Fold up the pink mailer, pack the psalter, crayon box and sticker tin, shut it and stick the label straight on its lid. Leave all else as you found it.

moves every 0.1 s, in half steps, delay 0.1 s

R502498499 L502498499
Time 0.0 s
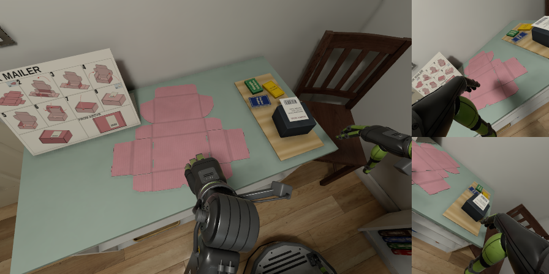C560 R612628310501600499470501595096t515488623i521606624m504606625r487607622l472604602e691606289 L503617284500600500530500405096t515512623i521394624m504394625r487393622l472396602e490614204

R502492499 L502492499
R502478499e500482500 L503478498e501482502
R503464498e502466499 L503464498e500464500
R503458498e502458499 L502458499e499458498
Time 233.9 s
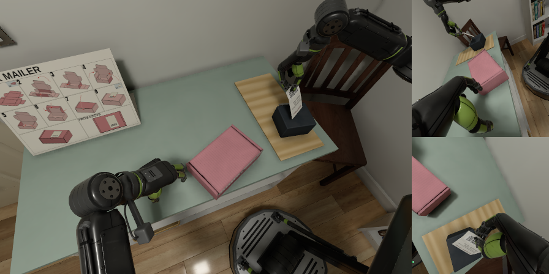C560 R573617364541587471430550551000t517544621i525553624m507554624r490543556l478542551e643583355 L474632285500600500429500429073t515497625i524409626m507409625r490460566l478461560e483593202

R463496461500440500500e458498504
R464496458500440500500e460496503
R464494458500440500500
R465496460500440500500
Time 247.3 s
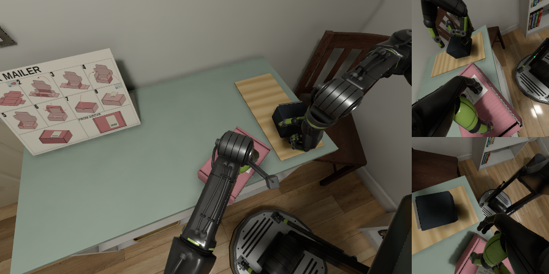C560 R567626327459580545564560452051t514514624i524580625m506580625r490540566l478539559e627576356 L527644302481597482431474433073t515497624i524410625m506409625r490460566l479461560e491600227

hold
hold
L497504495
L496508493
L494508490498504501500
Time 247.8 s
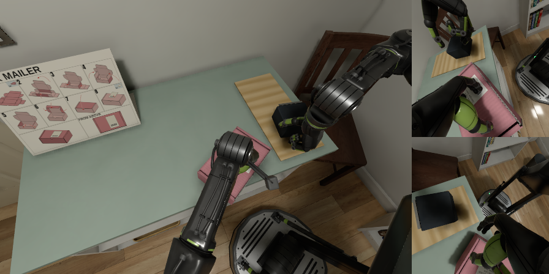C560 R567626326459580545564560452051t514514624i524580625m506580625r490540566l478539559e627576356 L527644302481597483431475433073t515497624i524410625m506409625r490460566l479461560e491601226

L491508489498508501500
L488508488497510502500
L488506488497508502500
L492506491497504502500m500502501
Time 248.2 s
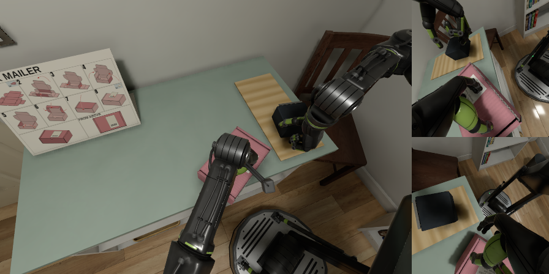C560 R567626327459580545564560452051t514514624i524580625m506580625r490540566l478539559e627576356 L526644301481597485427475437074t515497624i524410625m506408625r490460566l479461560e490600225

hold
Lm500503501
hold
L496508493
L493512492m501503501
L489516493
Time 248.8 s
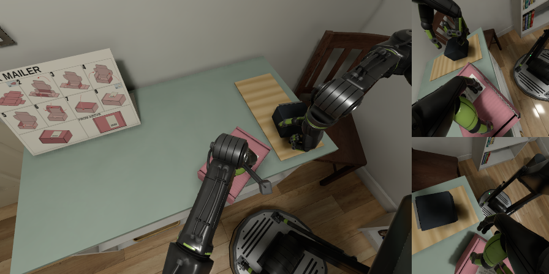C560 R567626327459580545564560452051t514514624i524580625m506580625r490540566l478539559e627576356 L525644300480597485426475437073t515497624i524409625m506409625r490460566l479461560e490600225

L476516502
L461516513i499500500m500503502
L452516521
L451516524i497502501
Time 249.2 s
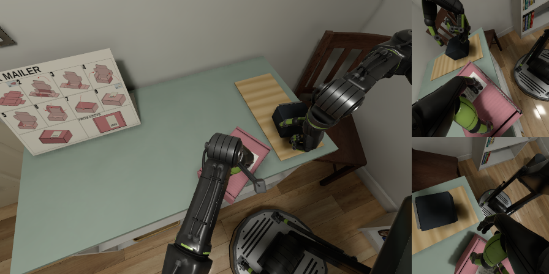C560 R567626326459579545564560452051t514514624i524580625m506580625r490540566l478539559e627576356 L521645302482597486425477438072t515497624i526408625m508412625r490460566l479461560e490599226

L452516525m499498501
L452516525i497501501m498495501
L452518525
L456516523i496502500m498495501
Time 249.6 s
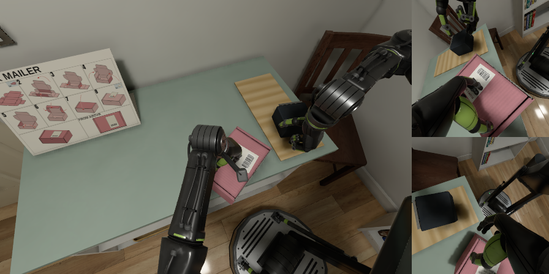C560 R567626326459579545564560452051t514514624i524580625m506580625r490540566l478539559e627576356 L513644308482597486425477438072t515497625i525409626m507413626r490460566l479461560e491598231

L473506518m498495501
L494494510m498495501
L523476500m498494501
L549460492i501499500m499495500
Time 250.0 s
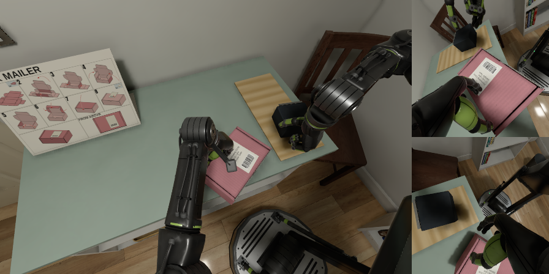C560 R566626327459580545564560452051t514514624i524580625m506580625r490540566l478539559e627576356 L509643312481597484426475438072t515497625i522411626m505409626r490460566l479461560e492596234

L569468488499500503500i502499500m501500499
L581488485m501502499
L583506484m501503499e510510510
L571514487
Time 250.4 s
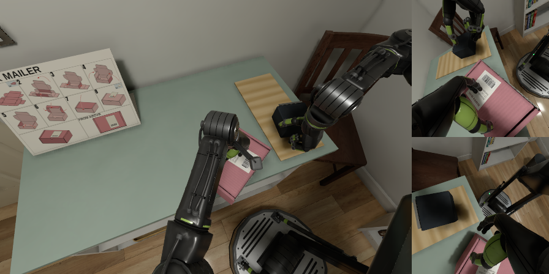C560 R567626326459580545564560452051t514514624i524580625m506580625r490540566l478539559e627576356 L524639310480596483426474438073t515497625i523410626m506408625r490460566l479461560e493597235

L543510491
hold
hold
hold
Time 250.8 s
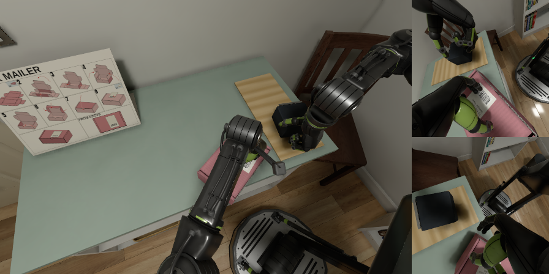C560 R567626327459580545564560452051t514514624i524580625m506580625r490540566l478539559e627576356 L532641308480596483426473438073t515497625i523410626m506409625r490460566l479461560e494598236

L499510498
L499522498
L494528494
L489524493
